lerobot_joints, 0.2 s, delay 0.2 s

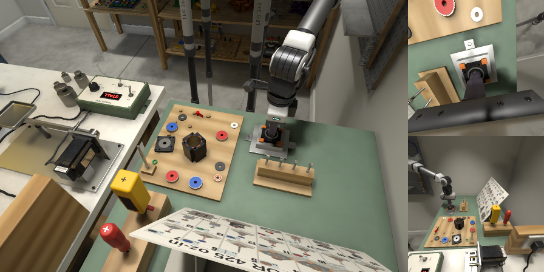R joints -88 103 105 109 82 72 72, 619 279 59, 0 0 -100, -100 -1 0, 0. Torso joints 637. Base. Camera 1103 255 612, -58 -23 -78, -29 96 -7
{"j1.pos": -88.4, "j2.pos": 103.1, "j3.pos": 105.2, "j4.pos": 109.4, "j5.pos": 82.0, "j6.pos": 71.8, "j7.pos": 71.8, "grip.pos": 0, "t1.pos": 637.4, "forward.pos": 0.0, "left.pos": 0.0, "turn_left.pos": 0.0}

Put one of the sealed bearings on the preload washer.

{"j1.pos": -88.9, "j2.pos": 103.9, "j3.pos": 104.4, "j4.pos": 110.0, "j5.pos": 81.6, "j6.pos": 72.1, "j7.pos": 71.5, "grip.pos": 29, "t1.pos": 637.4, "forward.pos": -0.1, "left.pos": 0.1, "turn_left.pos": 0.0}
